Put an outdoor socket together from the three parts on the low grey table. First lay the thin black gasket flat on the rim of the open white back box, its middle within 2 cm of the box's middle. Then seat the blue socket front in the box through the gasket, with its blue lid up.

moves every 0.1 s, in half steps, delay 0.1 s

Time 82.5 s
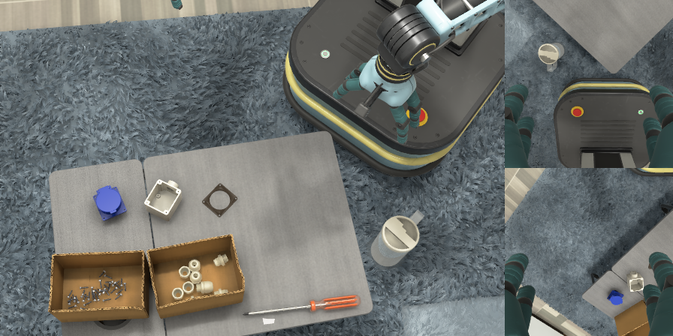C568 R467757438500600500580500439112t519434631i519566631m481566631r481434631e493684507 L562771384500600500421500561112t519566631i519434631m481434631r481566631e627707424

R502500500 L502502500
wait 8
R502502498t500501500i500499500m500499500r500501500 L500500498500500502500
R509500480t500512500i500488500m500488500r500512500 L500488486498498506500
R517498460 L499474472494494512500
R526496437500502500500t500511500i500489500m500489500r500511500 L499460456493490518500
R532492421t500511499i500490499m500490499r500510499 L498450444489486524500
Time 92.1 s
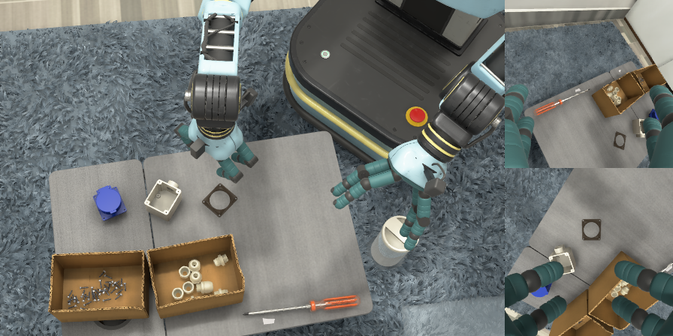C568 R495789367500600500576500435041t519472613i519529613m481529613r481471613e502757440 L557761333448566446415462535112t519566631i519434631m481434631r481566631e610786400

R500556502e500550498 L500556502e496550496
R500552502e500548498 L500554502e496548494
R502552502e500546498 L500552500e496548494
R502550500e500544496 L500550500e494546492
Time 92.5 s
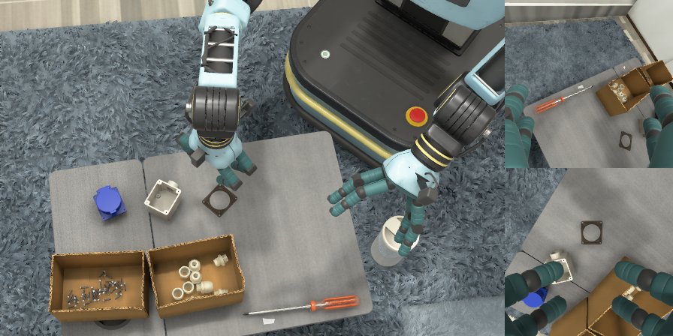C568 R495798367500600500576500435041t519472613i519529613m481529613r481471613e502766440 L557770333448566446415462535112t519566631i519434631m481434631r481566631e610795400

R500552500e500546496 L500550500e494548494
R500550500e500546496 L502550502e494548492
R500554502e500548498 L502554502e496550496
R500550502e498546498 L500552502e494548494
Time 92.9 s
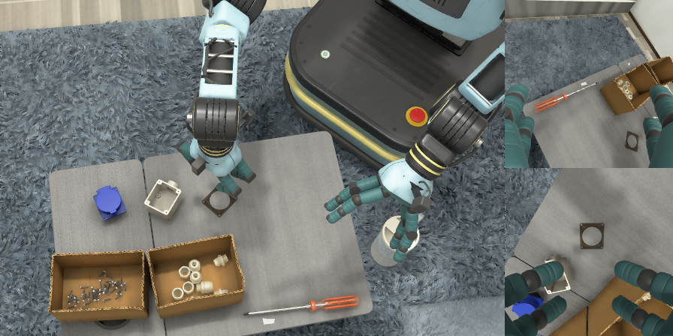C568 R495806367500600500576500435041t519472613i519529613m481529613r481471613e502774439 L557779333448566446415462535112t519566631i519434631m481434631r481566631e610804400

R500552502e500546498 L500554500e496548494
R500550500e500546496 L500550500e494548494
R502552500e500546496 L500552500e494548494
R502552500e500546496 L500552502e494548494
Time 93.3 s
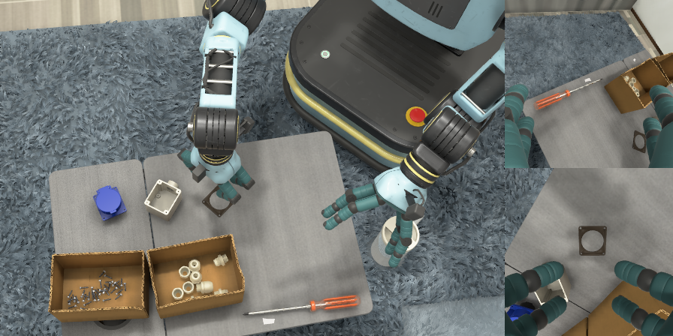C568 R495815367500600500576500435041t519472613i519529613m481529613r481471613e502783440 L557787333448566446415462535112t519566631i519434631m481434631r481566631e610813400

R500552500e500546498 L500552502e496548494
R500552502e500546498 L502552502e496548494
R500550502e500546498 L502550500e494546492
R500544502e498544496 L500544500e490544488
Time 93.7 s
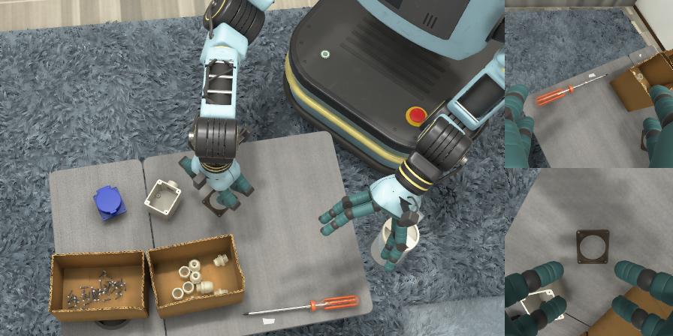C568 R495825367500600500576500435041t519472613i519529613m481529613r481471613e502794440 L557797333448566446415462535112t519566631i519434631m481434631r481566631e610824400

R500534500e498538494 L500536500e488538486
R500524500e500526494 L500526502e490528488
R500514500e500512496
hold
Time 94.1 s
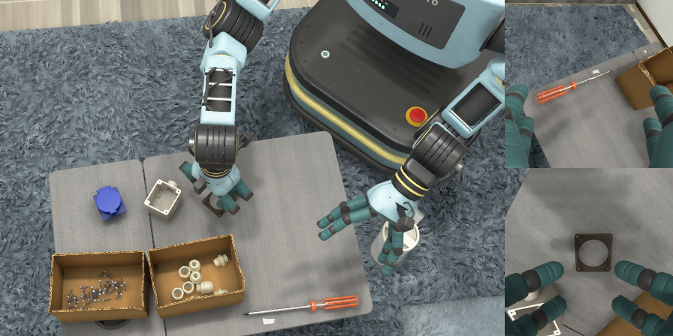C568 R495829367500600500576500435041t519472613i519529613m481529613r481471613e501799439 L557802333448566446414462535112t519566631i519434631m481434631r481566631e609829399

hold
R506520502500502500500
R512538502
R514554502
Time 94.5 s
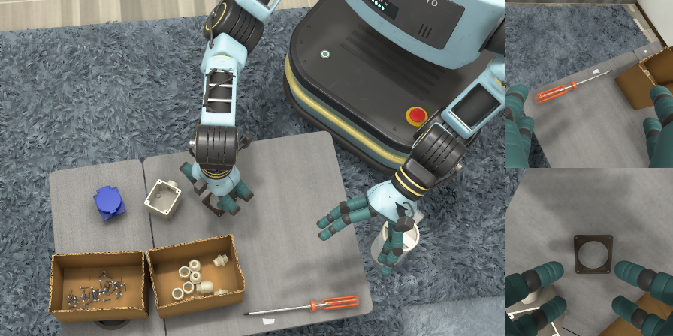C568 R495831367500600500575500434041t519472613i519529613m481529613r481471613e502800439 L557802333448566446415462535112t519566631i519434631m481434631r481566631e609829399

R510562502
R506558502
R504552500
R502540500500500500500
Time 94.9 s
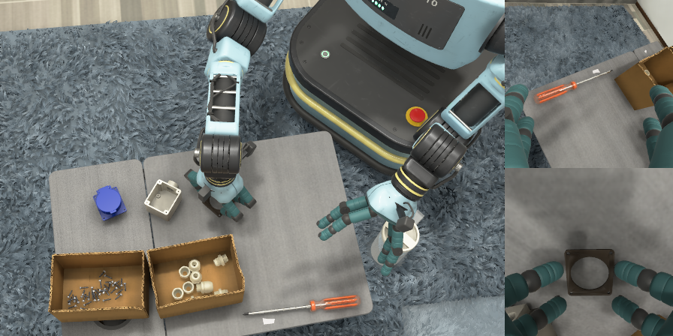C568 R497842367500600500575500434041t519472613i519529613m481529613r481471613e503805441 L557802333448566446414462535112t519566631i519434631m481434631r481566631e609830399

R500530500
R500518500
hold
Rt500499500 L500504500
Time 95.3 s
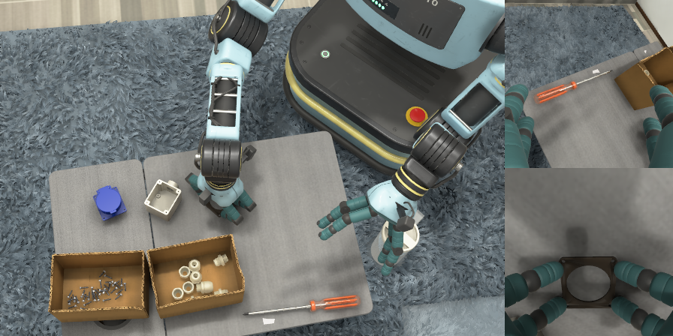C568 R497844367500600500575500434041t519472613i519528612m481528612r481472613e504805441 L557802333448566446415462535112t519566631i519434631m481434631r481566631e609829399

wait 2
Ri500501501m500501501
R500508502t500503497i500497497m500497497r500503497
R500506502
R500504502
Ri500497498m500497498r500503498
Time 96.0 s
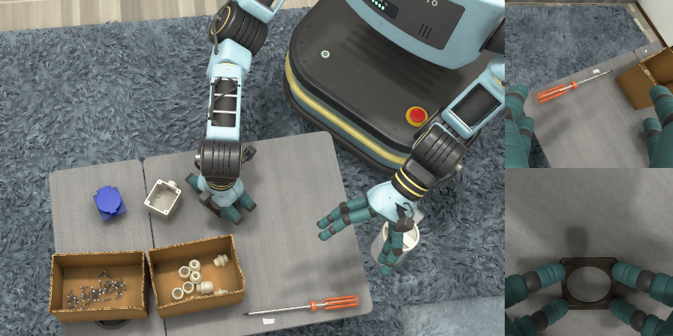C568 R497845367500600500575500434036t519474610i519526610m481526610r481474610e504806442 L557802333448566446414462535112t519566631i519434631m481434631r481566631e609830399

Ri500499500m500499500r500501500
Rt500502499i500496499m500496499r500504499
hold
R500502500t500503499i500496498m500496498r500504498
R500504500
Rt500502499
R500506500m500498499
Ri500498499
R500504500
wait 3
R500488500
R500470502
